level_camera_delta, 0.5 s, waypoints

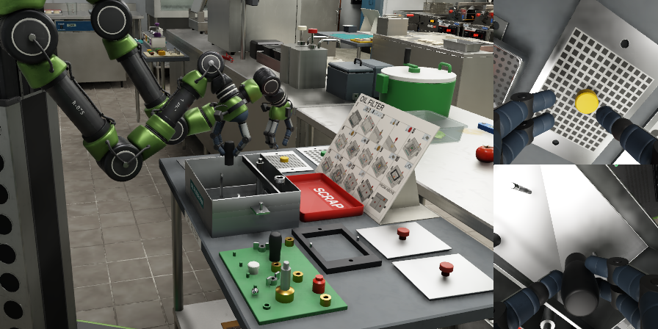R -37 484 1487, -4 100 0, -92 -4 38, 19, tips 0 -18 144, 12 17 146, -12 20 147. L 125 578 1869, 0 100 0, 74 0 67, 36, tips 0 27 145, 12 -26 147, -12 -26 147. Base. Camera 650, 1 33 94, 100 -2 0

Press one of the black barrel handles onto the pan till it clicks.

R470508645501469502485t500527486i500478490m500475489 L500500500500500500501t500500500i500500500m500500500 B500500500
